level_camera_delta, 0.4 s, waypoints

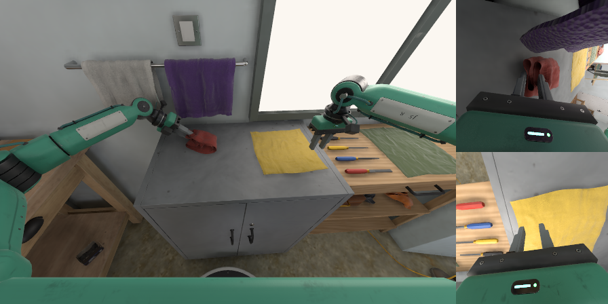R 338 390 422, -1 100 -1, -99 -1 -14, 30. L -183 439 548, 69 71 15, 72 -64 -27, 25. Base. Head 0 45. Camera 1373, 0 71 70, 100 0 0

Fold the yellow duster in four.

R500500500 L493494503500500500502
